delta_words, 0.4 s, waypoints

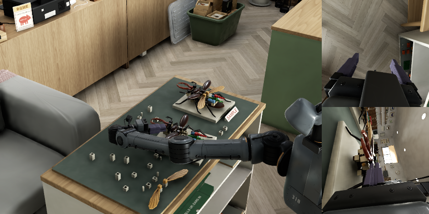R 30 1164 1662, 95 2 30, 1 -100 4, 3. L 196 1404 930, 0 100 0, -55 0 84, 94. Base. Camera 2110, 1 54 84, 100 -2 0

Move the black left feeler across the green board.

R left 1 up 1 away 1 tipnear 1 ccw 1 tipleft 1 close 3 L right 0 B500500500
